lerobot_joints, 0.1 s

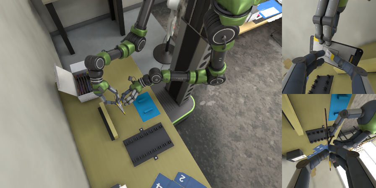R joints -20 24 94 25 -83 -138, 552 107 1048, -32 67 -67, -93 -10 35, 0, tips 0 -8 144, 12 6 145, -12 6 146. L joints -32 -22 118 -27 -35 89, 511 111 1011, 95 31 -3, 22 -74 -63, 21, tips 0 20 145, 12 -19 147, -12 -19 146. Torso joints 682. Base. Camera 673 537 1963, -25 -38 -89, -84 55 0
{"right_j1.pos": -19.6, "right_j2.pos": 23.7, "right_j3.pos": 94.2, "right_j4.pos": 25.5, "right_j5.pos": -83.1, "right_j6.pos": -137.7, "right_grip.pos": 0, "right_thumb_x.pos": 0.0, "right_thumb_y.pos": -7.8, "right_thumb_z.pos": 144.2, "right_index_x.pos": 11.5, "right_index_y.pos": 6.1, "right_index_z.pos": 145.4, "right_middle_x.pos": -11.5, "right_middle_y.pos": 5.5, "right_middle_z.pos": 146.3, "left_j1.pos": -32.2, "left_j2.pos": -22.2, "left_j3.pos": 118.3, "left_j4.pos": -27.1, "left_j5.pos": -35.3, "left_j6.pos": 88.9, "left_grip.pos": 17, "left_thumb_x.pos": 0.0, "left_thumb_y.pos": 19.7, "left_thumb_z.pos": 145.4, "left_index_x.pos": 11.5, "left_index_y.pos": -18.5, "left_index_z.pos": 146.5, "left_middle_x.pos": -11.5, "left_middle_y.pos": -18.8, "left_middle_z.pos": 146.4, "t1.pos": 682.4, "forward.pos": 0.0, "left.pos": 0.0, "turn_left.pos": 0.0}

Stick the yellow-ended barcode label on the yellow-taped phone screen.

{"right_j1.pos": -19.5, "right_j2.pos": 23.0, "right_j3.pos": 95.1, "right_j4.pos": 26.7, "right_j5.pos": -82.3, "right_j6.pos": -139.7, "right_grip.pos": 0, "right_thumb_x.pos": 0.0, "right_thumb_y.pos": 9.1, "right_thumb_z.pos": 135.3, "right_index_x.pos": 11.5, "right_index_y.pos": -9.4, "right_index_z.pos": 136.8, "right_middle_x.pos": -11.5, "right_middle_y.pos": -12.1, "right_middle_z.pos": 136.6, "left_j1.pos": -31.9, "left_j2.pos": -22.3, "left_j3.pos": 118.8, "left_j4.pos": -25.3, "left_j5.pos": -35.7, "left_j6.pos": 87.0, "left_grip.pos": 17, "left_thumb_x.pos": 0.0, "left_thumb_y.pos": 19.8, "left_thumb_z.pos": 145.3, "left_index_x.pos": 11.5, "left_index_y.pos": -18.4, "left_index_z.pos": 145.9, "left_middle_x.pos": -11.5, "left_middle_y.pos": -18.9, "left_middle_z.pos": 146.3, "t1.pos": 682.4, "forward.pos": 0.0, "left.pos": -0.2, "turn_left.pos": 0.0}
